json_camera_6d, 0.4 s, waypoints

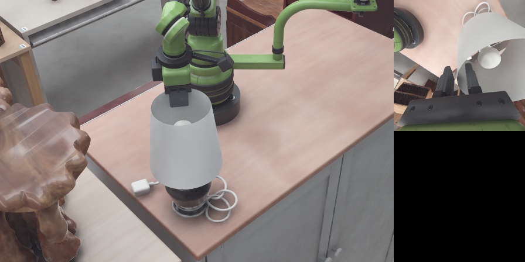R -38 -75 1153, 4 67 74, 9 74 -67, 26. Camera 978, -5 -75 -66
{"arm": {"position": [-0.038, -0.075, 1.153], "rotation": [0.996, -0.090, 0.028, 0.085, 0.736, -0.672], "gripper": 0.026}}

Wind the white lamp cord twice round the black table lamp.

{"arm": {"position": [-0.029, -0.074, 1.155], "rotation": [0.996, 0.013, -0.092, -0.070, 0.745, -0.663], "gripper": 0.013}}
